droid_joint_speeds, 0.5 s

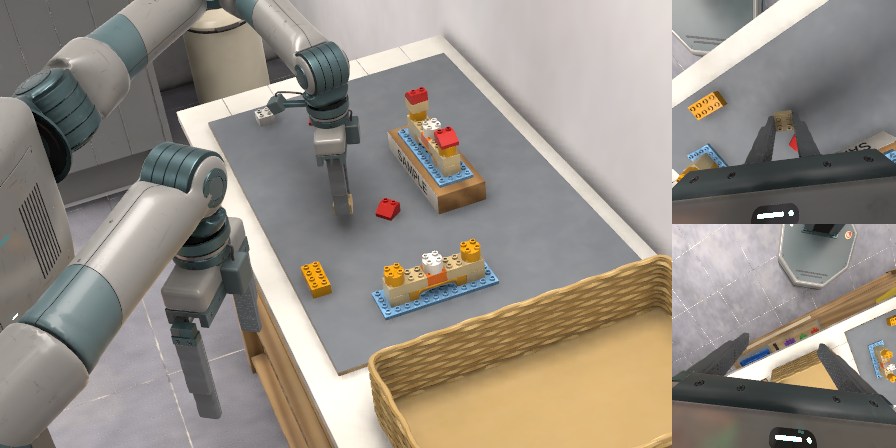R joints 114 39 -87 115 -66 98 -102, 494 -168 1039, 0 0 -100, 0 100 0, 128. L joints 112 81 -120 126 88 -81 59, 427 447 801, 0 0 -100, -23 97 0, 30. Torso joints 579. Base. Camera 968 -985 1931, -29 74 -61, 95 27 -13

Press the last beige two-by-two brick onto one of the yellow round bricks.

[0.00, 0.00, 0.00, 0.00, 0.00, 0.00, 0.01, 0.00, 0.00, -0.58, 0.10, -0.21, 0.23, 0.08, 0.67, 1.00, -0.001, 0.000, 0.000, 0.000]
